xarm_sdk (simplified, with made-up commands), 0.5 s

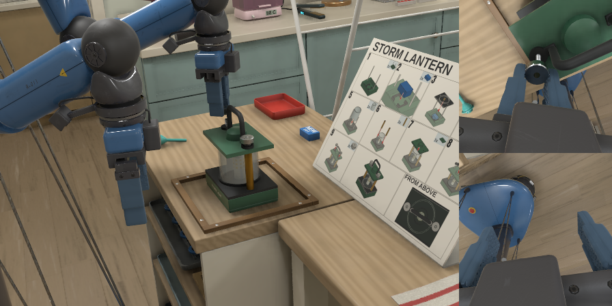R 312 -334 160, 1 0 -100, 0 -100 0, 94. L 463 9 168, 0 0 -100, -43 -90 0, 24. Base. Camera 404 -1068 539, 6 91 -40, 99 -10 -8
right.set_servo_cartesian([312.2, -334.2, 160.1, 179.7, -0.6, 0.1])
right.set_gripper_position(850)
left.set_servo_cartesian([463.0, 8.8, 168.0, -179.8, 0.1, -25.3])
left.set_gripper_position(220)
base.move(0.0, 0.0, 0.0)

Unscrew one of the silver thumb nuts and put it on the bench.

right.set_servo_cartesian([311.9, -333.9, 160.3, 179.7, -0.6, 0.1])
left.set_servo_cartesian([424.3, 36.7, 151.9, -179.8, 0.0, -42.2])
left.set_gripper_position(134)
base.move(0.0, -0.2, 0.0)
